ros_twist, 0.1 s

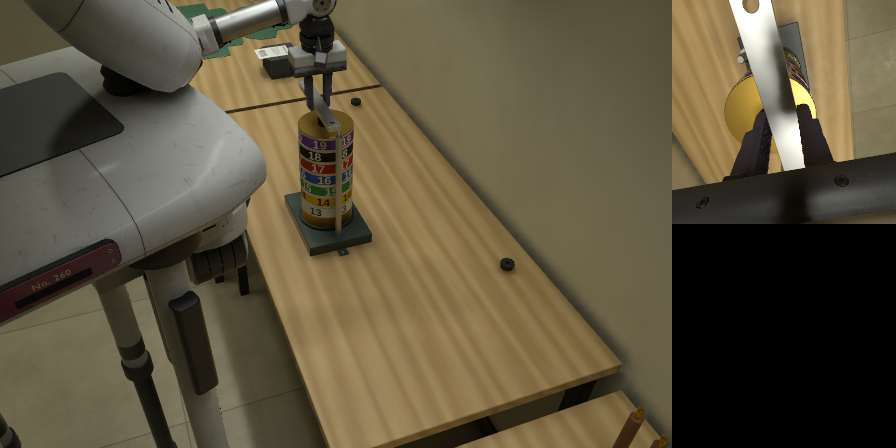R 655 236 370, 0 -1 -100, -94 35 0, 25. Base. Camera -82 -696 1034, 49 58 -65, 76 -64 0

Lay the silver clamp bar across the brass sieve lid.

twist: {linear: {x: 0.050, y: 0.037, z: -0.022}, angular: {x: 0.00, y: 0.00, z: 0.00}}
gripper: {position: 0.000}
cmd_vel: {linear: {x: 0.000, y: 0.000}, angular: {z: 0.00}}
